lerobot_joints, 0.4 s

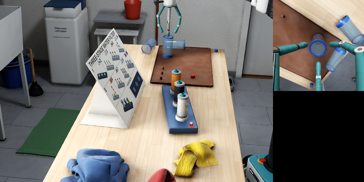R joints 99 79 -81 85 -91 103 -69, 494 -517 965, 0 0 -100, -28 -96 0, 67, tips 0 -40 199, 35 20 200, -34 20 200. Torso joints 282. Base. Camera 1021 1439 1642, -16 -88 -46, -98 18 0
{"j1.pos": 99.0, "j2.pos": 79.4, "j3.pos": -80.7, "j4.pos": 84.6, "j5.pos": -91.2, "j6.pos": 102.9, "j7.pos": -68.8, "grip.pos": 38, "thumb_x.pos": 0.0, "thumb_y.pos": -39.7, "thumb_z.pos": 199.4, "index_x.pos": 34.6, "index_y.pos": 20.0, "index_z.pos": 199.8, "middle_x.pos": -34.4, "middle_y.pos": 19.6, "middle_z.pos": 199.6, "t1.pos": 282.4, "forward.pos": 0.0, "left.pos": 0.0, "turn_left.pos": 0.0}

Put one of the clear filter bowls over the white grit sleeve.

{"j1.pos": 97.9, "j2.pos": 79.4, "j3.pos": -81.1, "j4.pos": 84.6, "j5.pos": -90.8, "j6.pos": 101.4, "j7.pos": -68.7, "grip.pos": 38, "thumb_x.pos": 0.0, "thumb_y.pos": -39.9, "thumb_z.pos": 199.4, "index_x.pos": 34.7, "index_y.pos": 19.9, "index_z.pos": 199.9, "middle_x.pos": -34.8, "middle_y.pos": 19.8, "middle_z.pos": 199.7, "t1.pos": 282.4, "forward.pos": 0.0, "left.pos": -0.1, "turn_left.pos": 0.0}
